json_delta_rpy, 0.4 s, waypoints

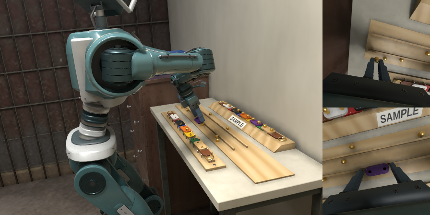R 417 165 833, 38 0 -92, 1 -100 1, 77. L 414 438 864, 1 -1 -100, 0 -100 1, 13. Base. Camera -9 -1038 1283, 20 94 -29, 97 -23 -9

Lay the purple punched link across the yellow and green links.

{"right": {"position": {"x": 0.1, "y": 1.1, "z": -5.7}, "rotation": {"roll": 0.0, "pitch": 0.0, "yaw": 0.1}}, "left": {"position": {"x": 0.0, "y": 0.1, "z": 0.0}, "grip": 0.00}, "base": {"forward": -0.1, "left": -0.2, "turn_left": 0.0}}
